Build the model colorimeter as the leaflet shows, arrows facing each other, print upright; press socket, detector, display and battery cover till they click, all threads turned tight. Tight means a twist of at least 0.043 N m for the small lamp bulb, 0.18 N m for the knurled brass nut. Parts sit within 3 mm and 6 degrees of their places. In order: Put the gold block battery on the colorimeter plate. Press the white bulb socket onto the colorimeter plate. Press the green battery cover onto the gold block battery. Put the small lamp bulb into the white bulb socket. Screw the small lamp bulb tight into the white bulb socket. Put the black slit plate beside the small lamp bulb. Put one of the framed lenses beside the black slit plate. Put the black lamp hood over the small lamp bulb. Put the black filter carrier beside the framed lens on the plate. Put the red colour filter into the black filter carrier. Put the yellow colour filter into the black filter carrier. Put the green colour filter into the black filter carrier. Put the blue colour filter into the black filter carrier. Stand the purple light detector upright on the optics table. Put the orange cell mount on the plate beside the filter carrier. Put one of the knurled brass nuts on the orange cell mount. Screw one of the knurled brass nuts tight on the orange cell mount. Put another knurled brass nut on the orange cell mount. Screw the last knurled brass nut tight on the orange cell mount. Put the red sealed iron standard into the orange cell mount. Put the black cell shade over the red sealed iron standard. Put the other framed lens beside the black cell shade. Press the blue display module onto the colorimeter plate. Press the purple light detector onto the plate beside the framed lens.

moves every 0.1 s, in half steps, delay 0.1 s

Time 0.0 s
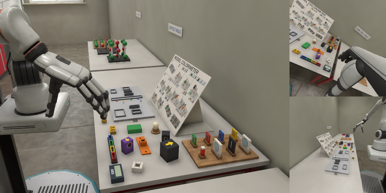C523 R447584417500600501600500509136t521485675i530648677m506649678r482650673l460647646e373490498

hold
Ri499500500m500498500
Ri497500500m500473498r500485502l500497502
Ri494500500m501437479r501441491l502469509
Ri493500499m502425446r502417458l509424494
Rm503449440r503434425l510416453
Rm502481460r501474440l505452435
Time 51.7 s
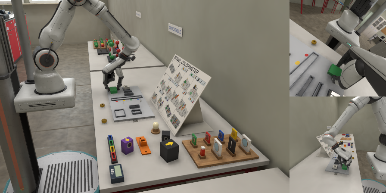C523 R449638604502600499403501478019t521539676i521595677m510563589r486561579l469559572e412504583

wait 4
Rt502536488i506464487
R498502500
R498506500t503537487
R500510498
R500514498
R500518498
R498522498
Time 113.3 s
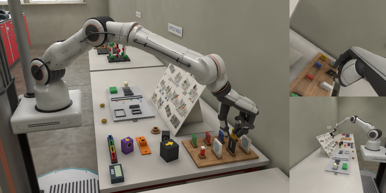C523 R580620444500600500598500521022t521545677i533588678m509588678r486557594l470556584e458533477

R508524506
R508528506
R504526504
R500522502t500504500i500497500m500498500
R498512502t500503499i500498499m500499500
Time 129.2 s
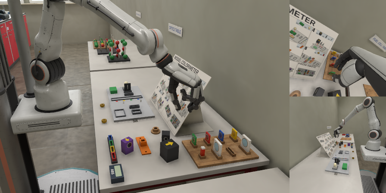C523 R540605465501600500600499493025t521544677i533590678m509589678r486557593l470556585e420496498

R574524426500476498500
R574530430500478498500
R570540438500480498500
R560546448500482498500
R540544466498488498500
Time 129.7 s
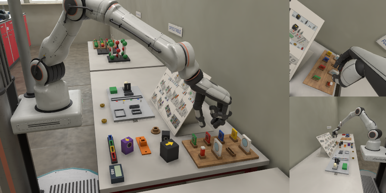C523 R560613446500600501599500515025t521544677i533590678m509589678r486557593l470556585e443514482

R518534484498494498500
R504518496
hold
hold
hold
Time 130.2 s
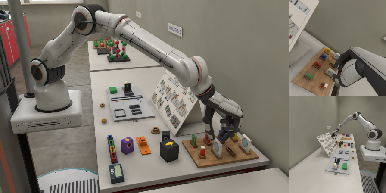C523 R566621440500600500598500521025t521544677i533590678m509589678r486557593l470556585e450523477

hold
hold
R498498504
R498496506
hold
hold
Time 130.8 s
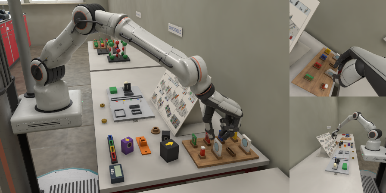C523 R566620441500600500598500521025t521544677i533590678m509589678r486557593l470556585e450522477

hold
R500508502
R504516504
R506524506
R506526506500502500500
R502524504
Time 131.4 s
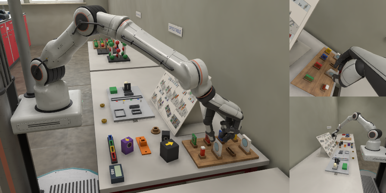C523 R567625442500600500598500521025t521544677i533590678m509589678r486557593l470556585e452525477

R498518504t500503500i500496500m500498500
R498510502t501502500i500498500m500499500
R498506502t501507498i500496499m500497499r500500498l501500498
R498502500t501500500i500499500m500501500r500500501l501500500
Rt500505499i500496499m500498499r500500499l500500499
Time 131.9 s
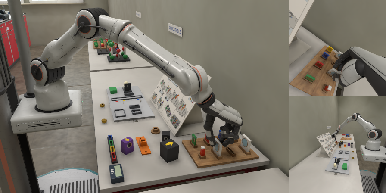C523 R568629442500600500598500520017t522548676i533586678m509587677r486557592l470556584e453526476

Rt501510497i499494498m500495498r500500496l500500497
Rt499499501i500499500m500499501r500500501l500500501
Rt499498502i501499501m500498502
Rt499493502i501504501m500498501
R498498502m500495500
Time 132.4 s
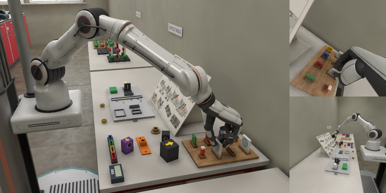C523 R568629442500600500598500520013t521550676i533583678m509585678r486557593l470556584e453526476

Rm500495500
Rm500495500
Rm500495500
Rm500495500
Rt501504499i500499499m500499499l500500499
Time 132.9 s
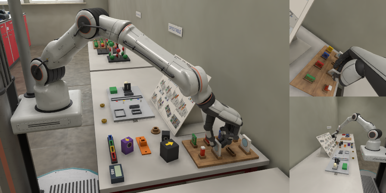C523 R568629442500600500598500520014t521546677i534586678m509577678r486557594l470556585e453526476

Rt501511498i499495499m500497498r500500497l500500497
Rt502517495i499493498m500495496r500500496l501500496
Rt501515495i499493498m499492496r500500496l501501496
Rt501513496i499495499m499490495r500500496l501501496
Rm499488495r500500496l501501497
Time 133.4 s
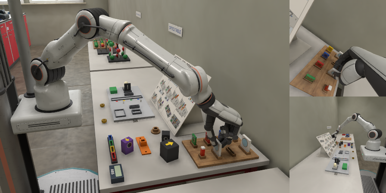C523 R568630442500600500598500521005t522553675i533580676m509578678r486557590l470556581e453526476

R498494502r500501496l501501497
R498490500500500500500r499501496l500501497
R498484500r499501496l500501497
R498476500r499501496l500501497
R498472502t500514496i500497499r500501497l500501497
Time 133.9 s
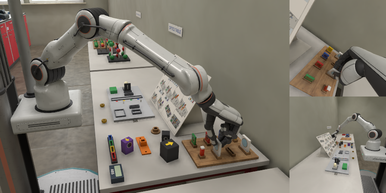C523 R568628442500600500598500521004t522552676i533579676m509577678r486558583l470558575e452525477

R498472502
R498478502i499495498r500502498
hold
hold
hold
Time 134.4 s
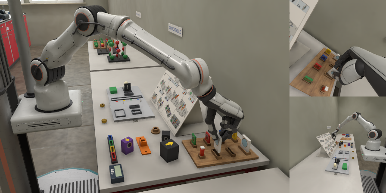C523 R568623442500600500598500521004t522552676i533579677m509576678r486560580l469559573e451524477

R482478512500504500500
R464460526500508500500
R442452546500514498500
R426464560500520500500
R418472567500522502500t498513496r499501499
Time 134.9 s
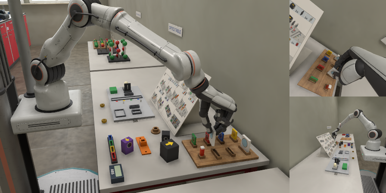C523 R561617447501600501599499515004t522552676i532579677m509576678r486560580l469559572e444514482

R418476571500524502500
R420482573500524502500
R420484576502522502500
R424486576502522502500
R432490570500520502500
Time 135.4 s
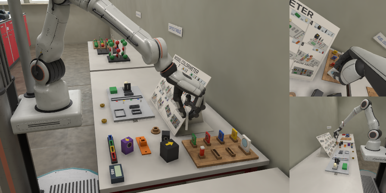C523 R539611466502600501600499492004t522552676i532579676m509576678r485561579l469559572e422497498

R442492564500518502500
R452494554502516504500
R458496548502514504500
R462496546502512502500
R464496546500512502500
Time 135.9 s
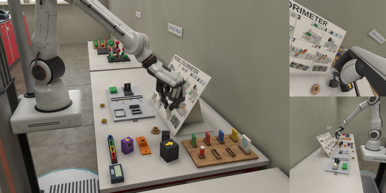C523 R523610483501600501597499474004t522552676i532579676m509576678r485561579l469559572e403491508

R464496546500512502500
R464498548500514502500
R462498552502514502500
R460498560502516502500t497513496
R456498568502518502500
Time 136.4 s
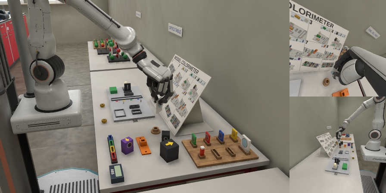C523 R513609496501600501592499462004t522552676i532579676m509576678r485561579l469559572e391490511

R452500578500520500500
R445502586500524500500
R443502592502524502500
R445504596502524502500
R449506598502524504500
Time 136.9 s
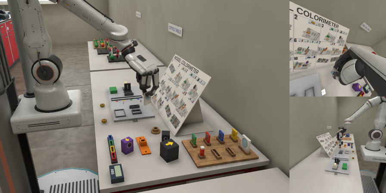C523 R501609515503600500584498445004t522552676i532579676m509576678r485561579l469559572e383490510

R451508600504524504500
R455508602504524504500
R455510602502524504500
R457512604502524504500
R461514604504524504500
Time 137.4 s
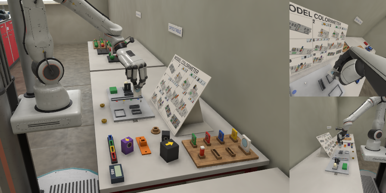C523 R488610542505600500568496427004t522552676i532579676m509576678r485561579l469559572e390490511

R463516604504524504500
R465518606504524504500
R467522606504524506500
R471524604504524504500t496513496m499491496
R475532598504522504500
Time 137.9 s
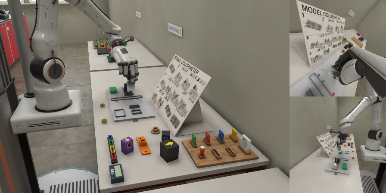C523 R479614570505600499550497414004t522552676i532579676m509576678r485561579l469559572e403493528

R479536586502518504500
R486538560502512504500
R492534534504506504500
R496522512504504502500
hold
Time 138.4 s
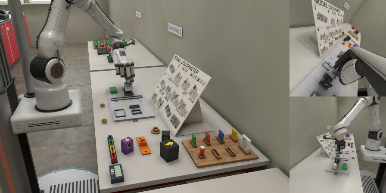C523 R474623589504600499536497407004t521552676i532579676m509576678r485561579l469559572e412501547

R498498500
hold
hold
hold
R500500496
hold
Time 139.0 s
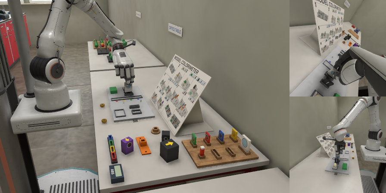C523 R474624590504600500536498407004t521552676i532579676m509576678r485561579l469559572e412500547

hold
hold
R500500496
R500504498502502502500
R502508498502504504500
R502510498500506504500
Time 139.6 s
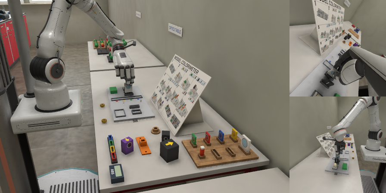C523 R474625589503600500535499406004t521552676i532579676m509576678r485561579l469559572e412501547

R502508498
R500508498
R498508498
R498508498
R498508498
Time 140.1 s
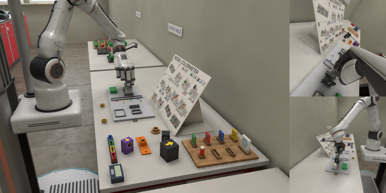C523 R474628589501600500533499406004t521552676i532579676m509576678r485561579l469559572e414502549

R500508498t496512496i500495498m499490495
R500508498
R500508498
R498508498
hold
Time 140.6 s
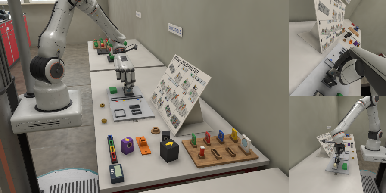C523 R475630589501600500533500406004t521552676i533579676m508576678r485561579l469559572e415503550

R500498498
hold
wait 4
R498500498t498510497i499497499m500492496
Rt499504499i500499500m500496499
Rt500499500i500501500m500501500
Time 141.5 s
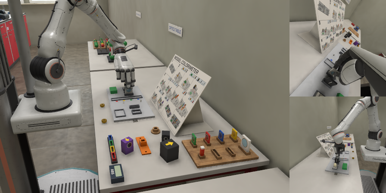C523 R475630589501600500533499406004t521552676i533579676m508576678r485561579l469559572e414503550

hold
Rt500499500i500502500m500502500
Rt500498500i500502500m500502500
Rt500498500i500503500m500503500
Ri500501500r500500501l500500501
Ri500502501m500506500r501496504l500500504
Rr500497508l500498504
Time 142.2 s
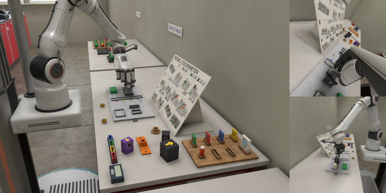C523 R475630589501600500533499406012t521548676i533582676m508580678r485561580l469559573e415503550

Ri500502501r500499506l501497508
R498492498m501501500r500500504l501498505
R498484498r500500503l500501504
R500474498t501500500r500500503l501500502
R500464498r500500503l501500502
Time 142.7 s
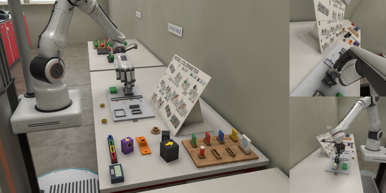C523 R474628589501600500533499406016t521548676i533585678m509585678r486557588l469557581e414502549

R500464498r500500503
R500470498r500500503l500499502
R500482498
Rl501499501
hold
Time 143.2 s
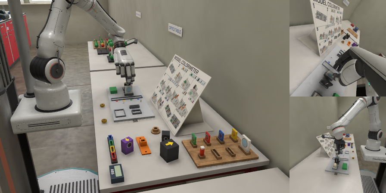C523 R475621589501600500533500406016t521548676i533585678m509585678r486557593l469556584e412500546

hold
R508494470500516500500t500498500i501503500m500502499
R516490442500532500500t500492501i501508501m500508500
R527492416500548500500t500487500i500513500m500513500
R531494400500558500500t500484500i500516500m500516500
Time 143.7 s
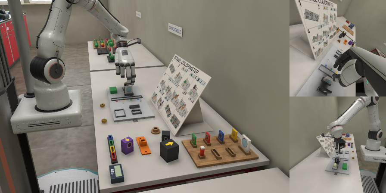C523 R477620582501600500518500402027t521543677i534591678m509591678r486557593l470555585e413500544

R533496394500560500500t500483500i500517500m500517500
R533496392500562500500t500487500i500513500m500513500
R535496392498562500500
R535498390498562500500i500502500m500502500
R535498390498562500500
